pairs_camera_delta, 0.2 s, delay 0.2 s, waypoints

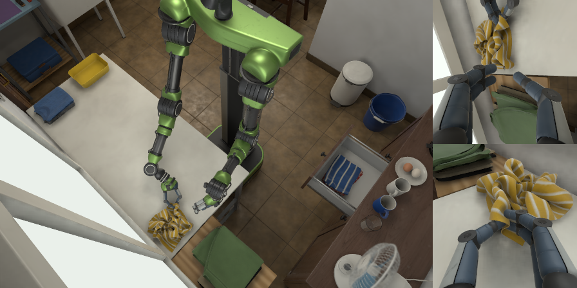R -225 330 1571, 22 97 5, -96 23 -15, 0, tips 0 -5 141, 12 7 144, -12 7 144. L -81 323 1458, -58 57 57, 69 -1 72, 28, tips 0 23 145, 12 -22 147, -12 -22 147. Base. Camera 1827, -3 -42 -91

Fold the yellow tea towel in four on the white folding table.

R: position x=+2 y=-3 z=-4 rotation rx=-0.2 ry=-0.1 rz=+0.0 thumb thumb_x=+0 thumb_y=+16 thumb_z=-9 index index_x=+0 index_y=-13 index_z=-6 middle middle_x=+0 middle_y=-14 middle_z=-7 | L: position x=+0 y=-2 z=-4 rotation rx=+0.0 ry=-0.1 rz=-0.4 grip=+1 thumb thumb_x=+0 thumb_y=+0 thumb_z=+0 index index_x=+0 index_y=+0 index_z=+0 middle middle_x=+0 middle_y=+1 middle_z=+0 | base forward=-1 left=+0 turn_left=+0.0
